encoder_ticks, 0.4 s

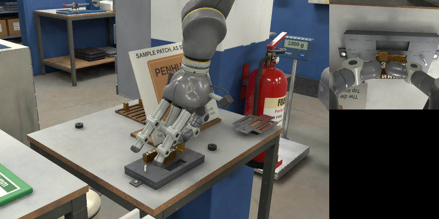R joints 3 22 4 135 -23 18 -40, 470 -7 79, 14 -5 -99, 58 81 4, 4, tips 0 -16 158, 30 110 168, 0 12 161, -30 117 163. Torso joints 792. Base. Camera 418 760 446, 11 -93 -35, -99 -12 1
2080,2304,2097,3584,1790,2249,1588,4,0,-16,158,30,110,168,0,12,161,-30,117,163,792,0,0,2048

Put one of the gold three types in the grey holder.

2061,2341,2072,3588,1783,2204,1617,0,0,-14,157,30,110,168,0,8,159,-30,118,163,792,0,0,2048
